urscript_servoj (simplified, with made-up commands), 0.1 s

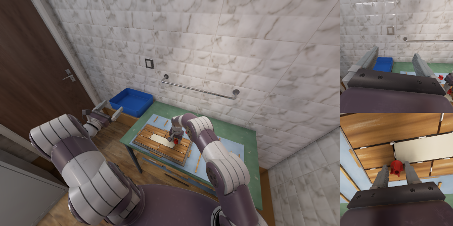R joints -30 53 22 62 0 42 43, 494 60 70, 0 0 -100, 22 98 0, 45. L joints 60 -5 61 89 -70 -82 -160, 443 431 400, 98 -16 7, -14 -97 -21, 94. Torso joints 766. Base. Camera 23 18 826, 70 14 -70, 19 -98 0
right: servoj([-0.5214, 0.9281, 0.3926, 1.0785, -0.0059, 0.7387, 0.7456])
right: rq_move(134)
left: servoj([1.0417, -0.0885, 1.0636, 1.5599, -1.2222, -1.4248, -2.7859])
left: rq_move(0)
set_torso([0.766])
set_base([0.000, 0.000, 0.0000])

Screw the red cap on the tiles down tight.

right: servoj([-0.5216, 0.9268, 0.3921, 1.0791, -0.0046, 0.7393, 0.2901])
set_base([0.000, 0.000, -0.0003])
